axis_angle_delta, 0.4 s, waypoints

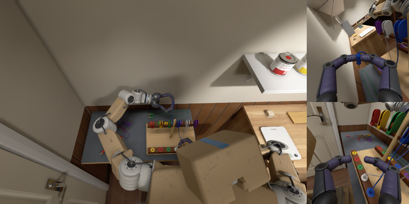R 228 91 158, 14 94 -30, 99 -15 0, 26, tips 0 -22 130, 0 21 131. L 469 133 237, 5 -99 -16, -87 3 -50, 4, tips 0 12 129, 0 -9 129. Base. Camera -75 182 1012, 57 9 -82, 15 -99 0

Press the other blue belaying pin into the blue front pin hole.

right position: 0.0 0.0 0.0; thumb: 0.0 0.0 0.0; index: 0.0 0.0 0.0
left position: -2.6 -2.3 -10.2; rotation: -0.06 1.00 0.01 27.2; gripper: 0.0; thumb: 0.0 -1.6 -1.0; index: 0.0 2.7 -2.1
base: 0.0 0.0 0.0
